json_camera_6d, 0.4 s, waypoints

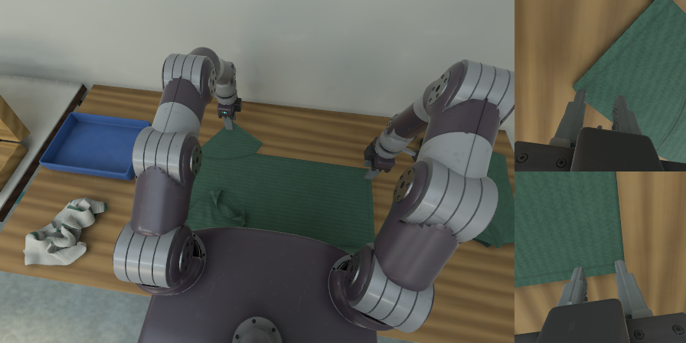R 372 -5 833, 0 47 88, 14 -87 47, 37. L -99 -184 929, 1 46 89, -14 88 -46, 35. Base. Head 8 62. Camera 787, 0 -47 -88
{"right": {"position": [0.372, -0.005, 0.833], "rotation": [-0.990, -0.123, 0.069, 0.141, -0.873, 0.467], "gripper": 0.037}, "left": {"position": [-0.099, -0.184, 0.929], "rotation": [0.990, 0.124, -0.071, -0.143, 0.877, -0.459], "gripper": 0.035}, "base": [0.000, 0.000, 0.000], "head": [0.141, 1.082]}

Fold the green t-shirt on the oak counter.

{"right": {"position": [0.381, 0.010, 0.869], "rotation": [-0.990, -0.125, 0.069, 0.143, -0.873, 0.466], "gripper": 0.037}, "left": {"position": [-0.098, -0.170, 0.964], "rotation": [0.990, 0.124, -0.071, -0.143, 0.877, -0.459], "gripper": 0.035}, "base": [0.000, 0.000, 0.000], "head": [0.141, 1.082]}
